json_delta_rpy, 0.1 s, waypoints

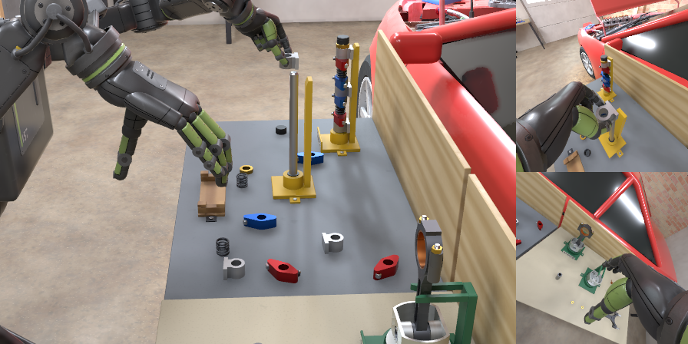R 399 -447 437, 0 0 -100, 100 0 0, 96, tips 15 -12 123, 21 106 124, 4 106 125, -13 107 122, -28 104 102. L 577 305 322, 49 -14 -86, -27 -96 1, 15, tips 15 -27 124, 15 -68 125, 6 -45 62, -10 -43 56, -22 -41 51. Base. Camera 491 -1196 816, 1 89 -46, 100 -2 -2

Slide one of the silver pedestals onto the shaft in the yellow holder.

{"right": {"position": {"x": 0.1, "y": 0.1, "z": -0.2}, "rotation": {"roll": 0.0, "pitch": -0.1, "yaw": 0.0}}, "left": {"position": {"x": 8.2, "y": -2.1, "z": -2.6}, "rotation": {"roll": -0.2, "pitch": 0.3, "yaw": -0.6}, "grip": 0.00, "thumb": {"thumb_x": 1.4, "thumb_y": -16.8, "thumb_z": -4.4}, "index": {"index_x": 2.2, "index_y": 16.5, "index_z": -4.7}, "middle": {"middle_x": 0.0, "middle_y": 0.0, "middle_z": -0.1}, "ring": {"ring_x": -0.5, "ring_y": 0.5, "ring_z": 0.5}, "little": {"little_x": 0.7, "little_y": 0.7, "little_z": 0.7}}, "base": {"forward": 0.1, "left": -0.3, "turn_left": 0.0}}
